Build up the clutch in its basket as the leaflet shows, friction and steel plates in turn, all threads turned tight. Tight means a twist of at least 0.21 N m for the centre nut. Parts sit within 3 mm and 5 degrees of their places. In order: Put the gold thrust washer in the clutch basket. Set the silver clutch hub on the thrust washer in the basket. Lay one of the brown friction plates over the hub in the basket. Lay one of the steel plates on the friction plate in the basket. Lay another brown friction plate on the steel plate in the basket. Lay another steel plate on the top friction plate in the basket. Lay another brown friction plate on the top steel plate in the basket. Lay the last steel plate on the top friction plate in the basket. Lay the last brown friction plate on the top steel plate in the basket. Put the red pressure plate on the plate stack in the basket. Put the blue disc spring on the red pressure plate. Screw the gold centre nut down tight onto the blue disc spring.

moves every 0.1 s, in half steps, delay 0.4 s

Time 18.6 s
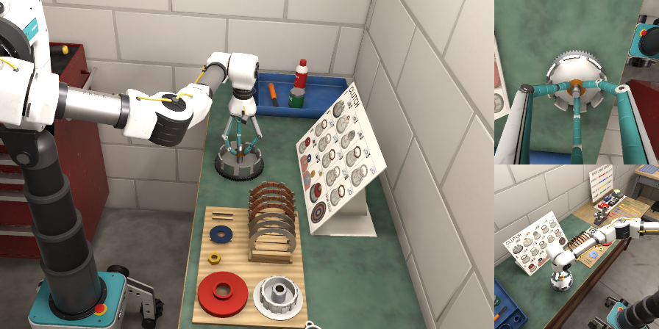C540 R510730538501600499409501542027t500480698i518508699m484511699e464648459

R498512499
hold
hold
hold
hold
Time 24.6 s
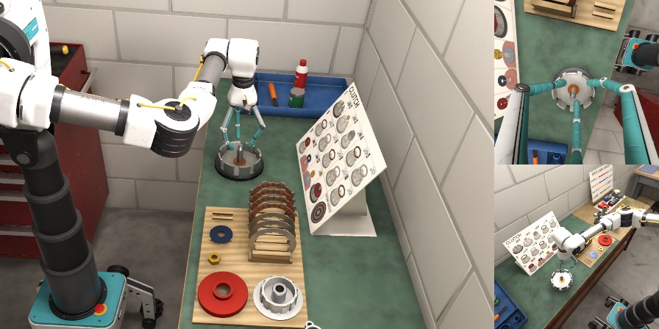C540 R509710522502600499406502534048t500469700i526515700m473516700e470640439

R515486374499484502500
R518490374499484502500
R520492373499484502500
R525496374499484502500
R526500376500484500500
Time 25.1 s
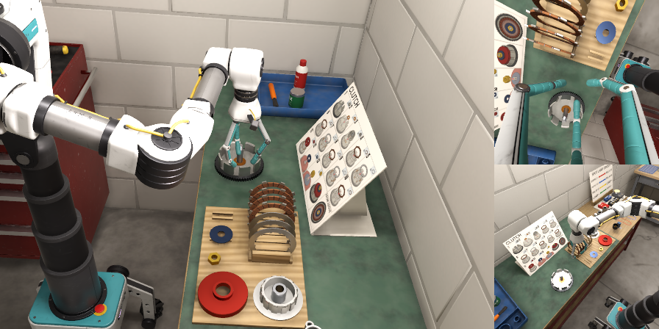C540 R510704494501600500402501521048t500469700i526515700m473516700e468637412

R528502377500484500500
R531506377500484500500e463488429
R533508377500486500500e466484438
R538512378500486500500
R538518380498484499500
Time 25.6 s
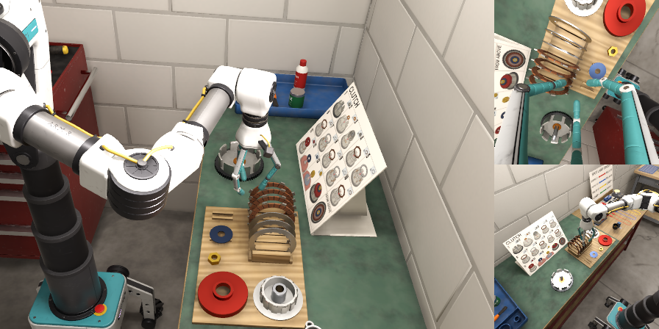C540 R516703465500600500400500509048t500469700i526515700m473516700e461635391

R540524382497484500500
R541532386497488500500
R543540390500492500500
R541550401
R536556417
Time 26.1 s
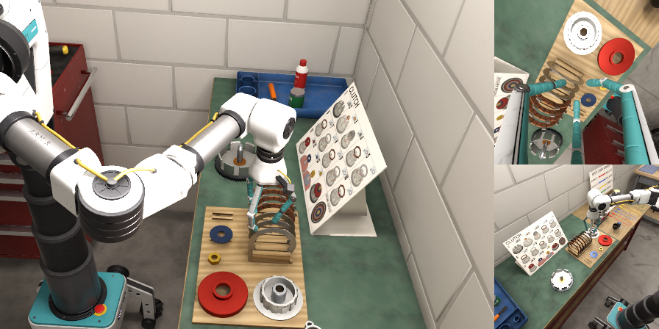C540 R523706437500600501400500497048t500469700i526515700m473516700e453633377

R525556445
R515550470
R505530491
hold
R497500503498500499500
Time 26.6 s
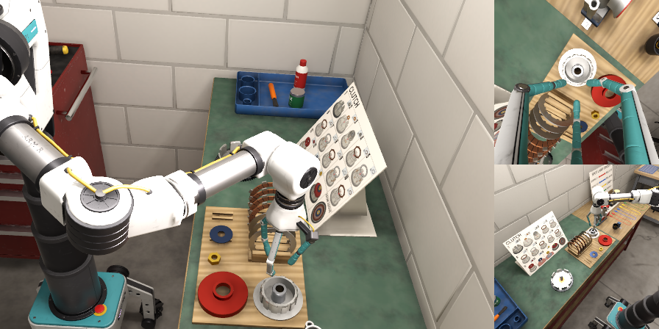C540 R533716413499600501400499491048t500469700i526515700m473516700e450635374

hold
hold
R499516502t500502499i497498499m503498499
R499534502t500507498i490494497m509494497
R497546500t500502500i497498500m503498500
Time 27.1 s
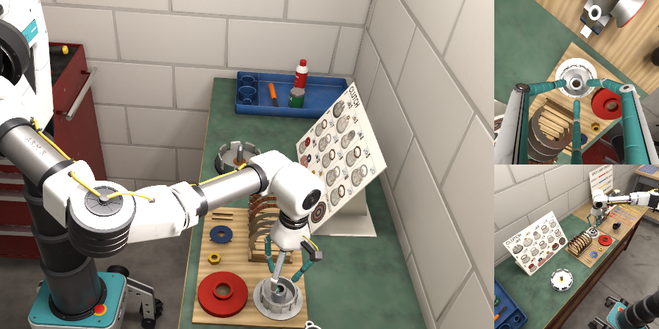C540 R535723409500600501400500491048t500469700i526515700m473516700e450638375

R499544502t500506499i493496498m507496498e504514511
R497536503t500498501i505503501m496502501
R497526503i505503501m496502501
R497516503m495503502
hold
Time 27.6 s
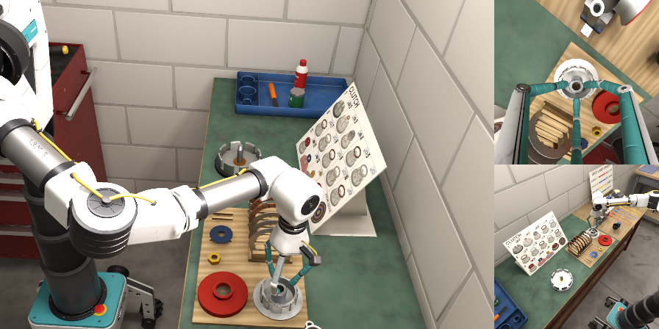C540 R535727409500600500400500491036t500474698i520511698m479512698e450640376

hold
hold
Rt500505500i496498500m505498500
Rt500511500i491495500m509495500
Rt500511500i490494500m510494500
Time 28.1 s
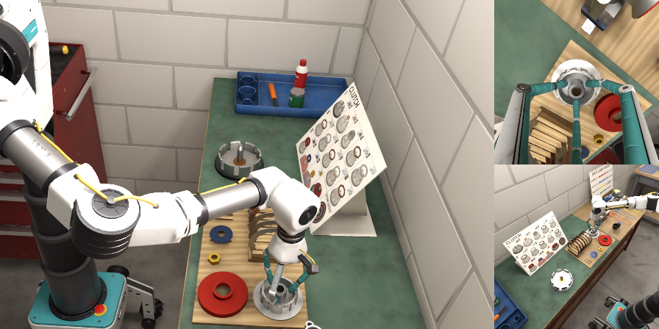C540 R535734409500600500400500491042t500472699i524514699m476514699e450642377

Rt500501500i500499500m501499500
Rt500512495i485491494m517490493
R497496500t500526489i468482485m533481484
R497486500t500535485i458476478m542475477
R497470503
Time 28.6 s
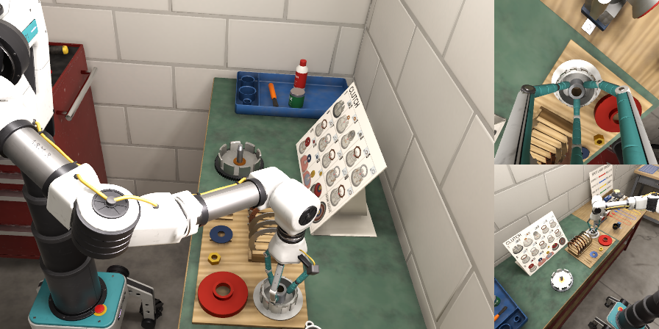C540 R535734409500600500400500491032t500478700i519511700m481512701e450642377

R498442506t500532487i459476478m541474477
R497416513
R495390522
R490378533
R488372548500498500500
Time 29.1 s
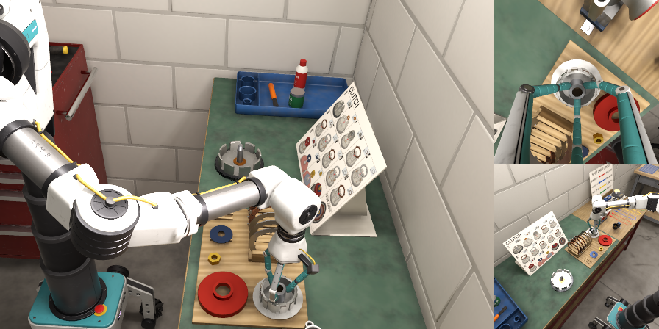C540 R535732409500600500400500491028t500481698i518511699m482512699e450642377

R485376561499494502500e515454507
R483384572499490502500e520454514
R483390582500488500500e524456521
R479402590500488500500e526464528
R478408597500488500500e530466536
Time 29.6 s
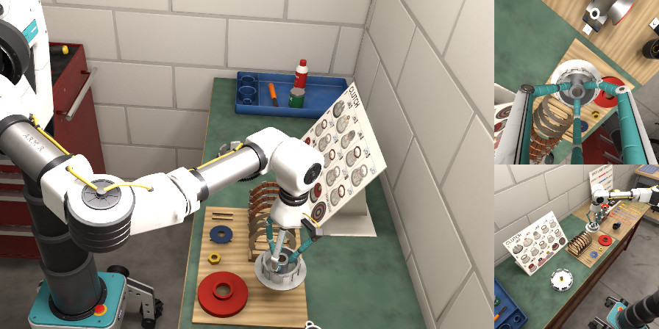C540 R534709415500600500400500490028t500481698i518511699m482512699e451633374

R476418606500488500500e534470544
R474426612500486500500e532470546
R474438617500486500500e536474557
R472448620499486502500e533480560
R472458626500488500500e534482565
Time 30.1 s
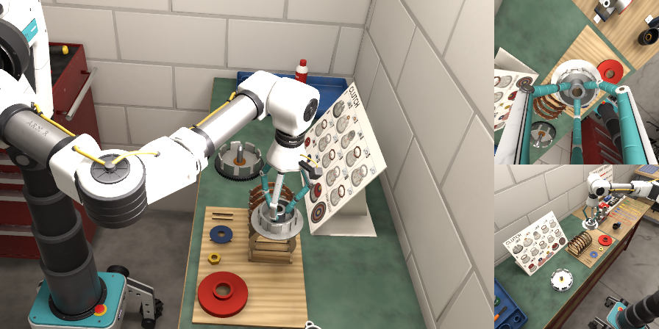C540 R531689432500600500402500483028t500481698i518511699m482512699e456624379

R471472627502488501500t500530488i458476477m541473477
R471480630502486501500
R471492630502486501500
R471502630500486500500
R471512627500488500500t500531488i460475478m543475476
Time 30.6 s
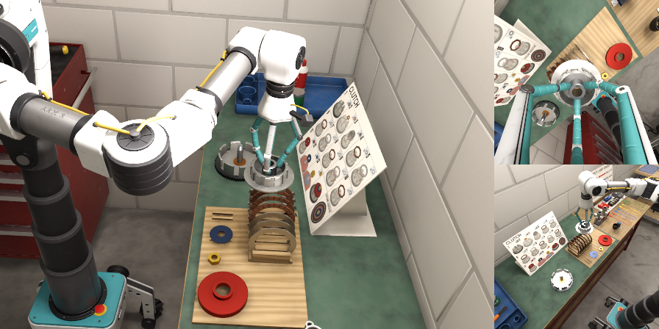C540 R525676460500600499404500472028t500481698i518511699m482512699e464619392

R472522626501488498500
R471532625501488498500e516512589
R472540623501486498500e512514591
R473546619500486500500e506518592
R474556614501486498500e504524592
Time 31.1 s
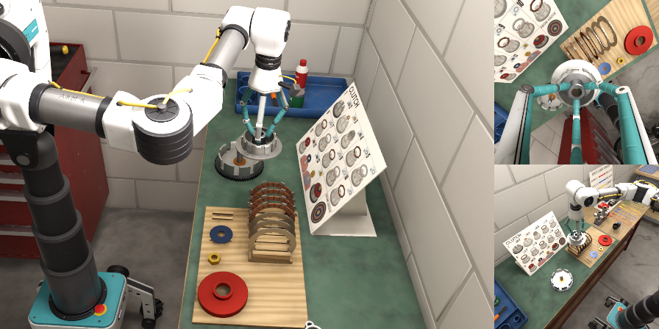C540 R520676489499600500408499462028t500480698i517512698m481510699e471619411

R475564610501488498500
R476572606501488498500
R477576598500486500500i461474478m544476476
R478580588500486500500
R481580575501488498500
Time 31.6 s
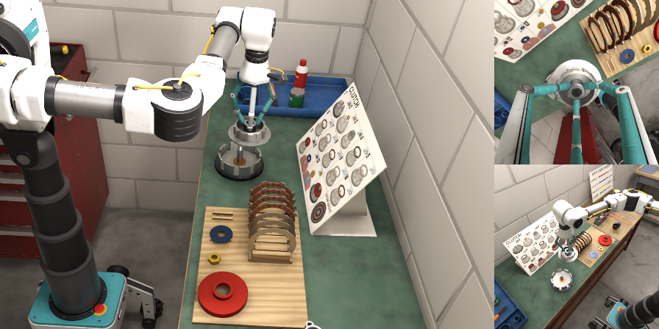C540 R514687515500600500412500453028t500480698i517511698m481511699e473622431

R486570554501492498500
R490554533501494498500
R494530516501496498500
hold
hold
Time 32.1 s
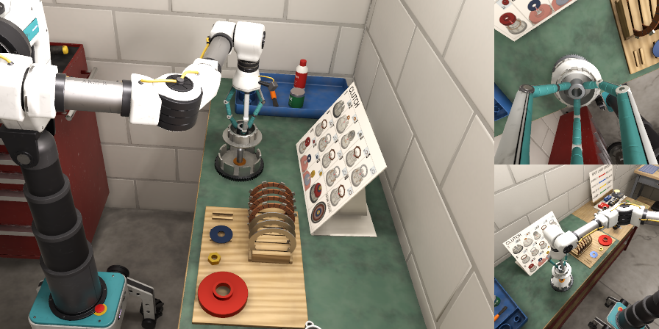C540 R510705535499600500417499444028t500480698i518511698m482511699e470631451

hold
hold
hold
Rt500530489i459476478m543474476
R498494499
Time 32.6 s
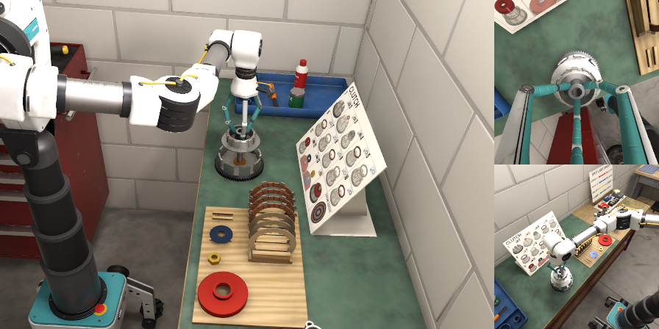C540 R510711538500600500418500442028t500480698i518511698m482511699e469635455

hold
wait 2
R497504500500500503500
R497512500499500504500
R499522502499500504500
R499526502
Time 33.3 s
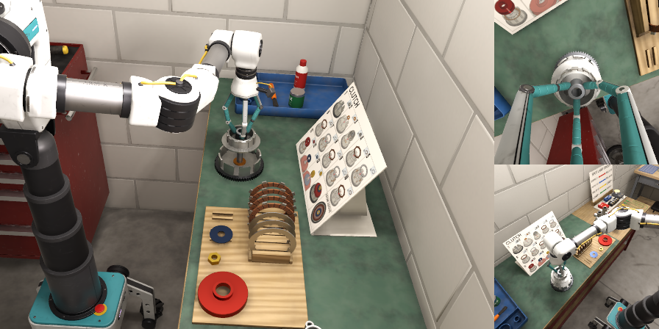C540 R510711538500600500418500442028t500480698i517511698m482511699e469635455

R499530502
R497532500
R497534500
R497538500
R497540500
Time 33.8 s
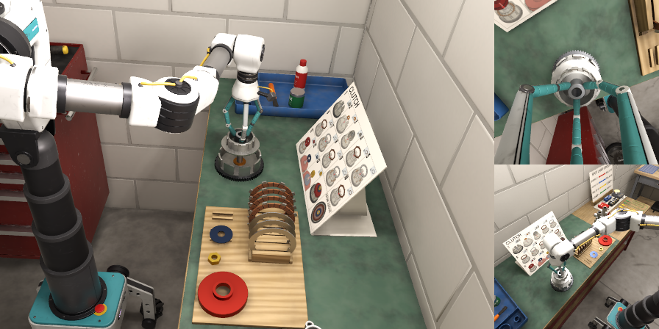C540 R510715538497600500418498442028t500480698i517511698m482511699e468637456

R497540500
R497536500
R497530500i460475478m544476475
R497522500
R498514499
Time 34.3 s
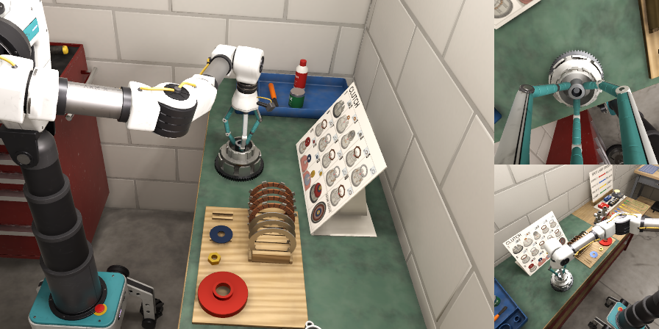C540 R510724538497600500418498442028t500480698i517511698m482511699e466641458

hold
hold
R497496500
hold
hold
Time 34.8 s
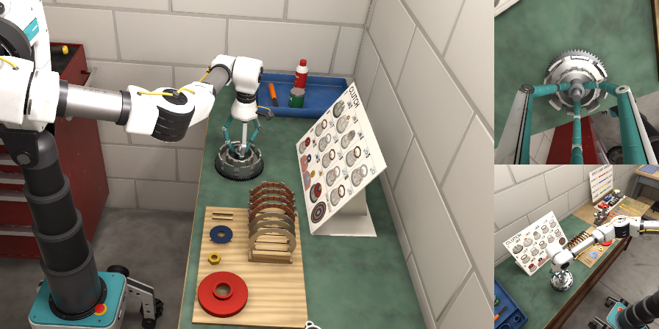C540 R510731538497600500418498443028t500480698i518510698m482511699e465645459

R497498500t500515495i478487491m523486490
Rt500499500i500500501m500500501
Ri501500500m499501500
R497496500t500499500i501501500m499501500
R497486500t500499499i501501499m499501499
R497474500t500498500i502501500e507482498
R497462500t500498500i502501500m499501500
R498456499500498500500m498501500
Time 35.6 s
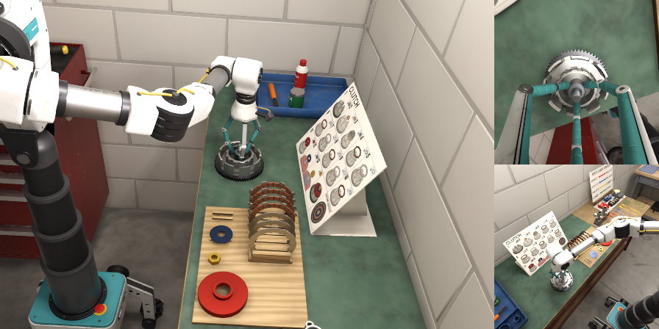C540 R510732538498600500418498442032t500478698i519511699m480512700e465645459

R495452496497492495500t500498500i502501500m497501500
R495446490493486489500t500498501
R492446475490478481500t500498501i502501500
R492446457488472477500
R492452441488470474500
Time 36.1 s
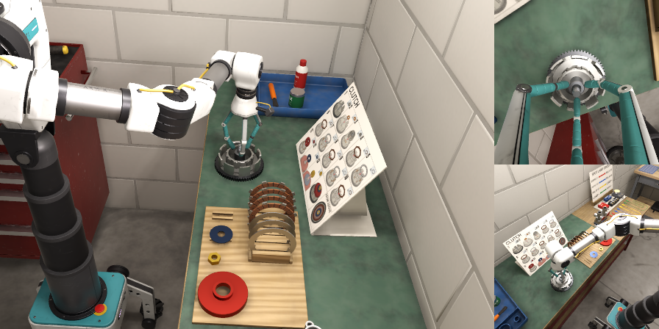C540 R510727537498600500418498442037t500475698i522513699m479513699e466642458

R491458433488468474500
R491468427485468474500
R489472426485468474500
R491478424485468474500
R492480423486468473500
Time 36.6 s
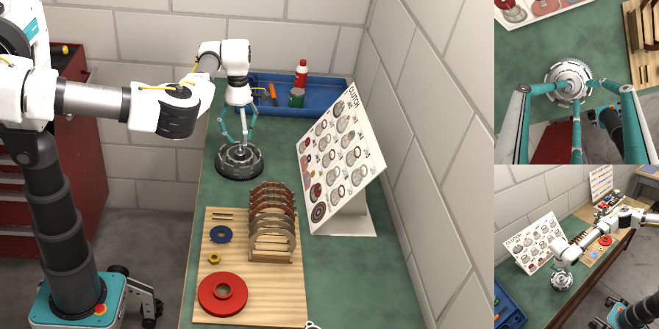C540 R510716532510599495428504431042t500473699i524514699m476514699e470635448

R492484423486468473500
R494486424485468474500
R495490422485468474500
R496492421485468474500
R497496419486468473500
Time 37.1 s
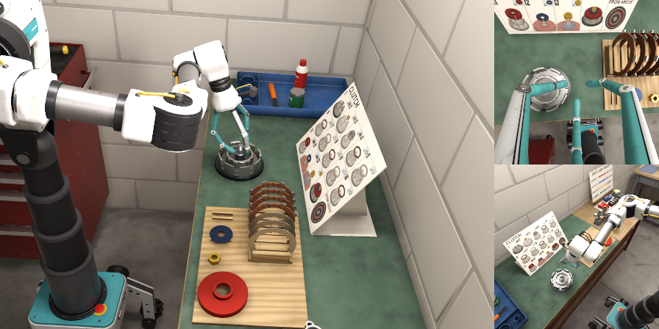C540 R510709513534593490450509414042t500473699i524514699m476514699e472630430

R499498421486468473500
R501502425488470474500
R506506431488472477500
R510510448490476481500
R511512465492482485500
